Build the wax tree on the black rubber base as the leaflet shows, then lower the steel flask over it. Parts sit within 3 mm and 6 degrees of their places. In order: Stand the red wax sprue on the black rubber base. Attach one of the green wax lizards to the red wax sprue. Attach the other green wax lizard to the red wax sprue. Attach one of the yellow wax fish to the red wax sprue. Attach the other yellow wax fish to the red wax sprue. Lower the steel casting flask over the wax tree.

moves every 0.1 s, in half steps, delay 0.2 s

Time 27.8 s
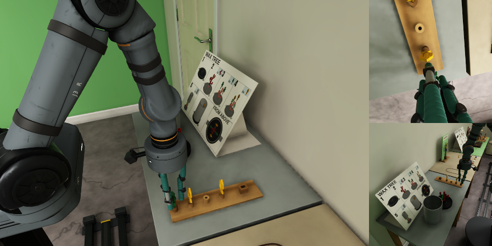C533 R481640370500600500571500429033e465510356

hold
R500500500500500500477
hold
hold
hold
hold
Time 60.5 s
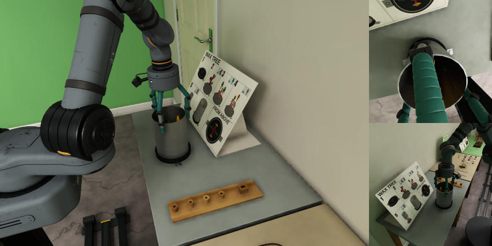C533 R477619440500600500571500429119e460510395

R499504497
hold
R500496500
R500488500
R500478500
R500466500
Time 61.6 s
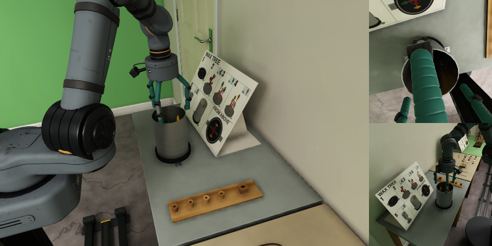C533 R477609439500600500571500429128e458506391

R500460500
R499468502
R499478502
R500486500
hold
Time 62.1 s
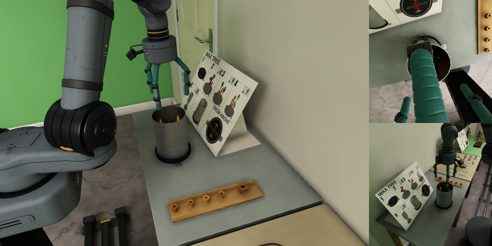C533 R477596440500600500571500429128e456502387

hold
hold
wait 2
R502500501
hold
hold
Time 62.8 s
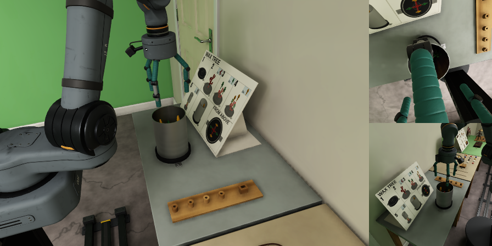C533 R477594440500600500571500429128e456502387

hold
hold
hold
hold
hold
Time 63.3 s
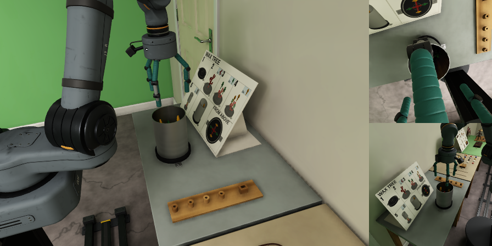C533 R477594440500600500571500429128e456502387

hold
hold
hold
hold
hold
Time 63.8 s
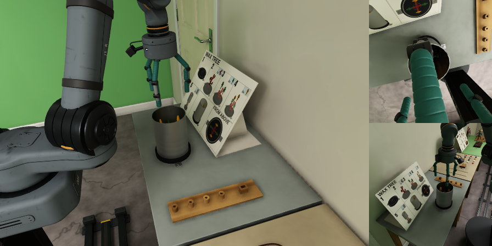C533 R477594440500600500571500429128e456502387

done
